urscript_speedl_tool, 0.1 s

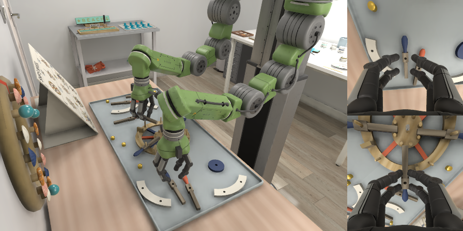R -114 557 871, -1 100 0, -53 0 -85, 7, tips 19 -11 146, 18 12 146, -18 14 146, -18 -15 146. L 11 565 553, 1 100 1, 93 -1 38, 24, tips 18 20 147, 18 -20 147, -18 -20 146, -18 20 146. Base. Camera 630, 1 54 84, 100 -3 0

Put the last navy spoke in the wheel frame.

speedl(in_tool([0.017, 0.000, 0.001, 0.01, -0.07, 0.19]), a=5) # right
rq_move(255) # right
set_thumb([0.000, 0.000, 0.000]) # right
set_index([0.000, 0.000, 0.000]) # right
set_middle([0.000, 0.000, 0.000]) # right
set_ring([0.000, 0.000, 0.000]) # right
speedl(in_tool([-0.030, 0.003, 0.035, 0.05, -0.02, -0.23]), a=5) # left
rq_move(206) # left
set_thumb([0.000, 0.000, 0.000]) # left
set_index([0.000, 0.000, 0.000]) # left
set_middle([0.000, 0.000, 0.000]) # left
set_ring([0.000, 0.000, 0.000]) # left
set_base([0.000, 0.000, 0.00])
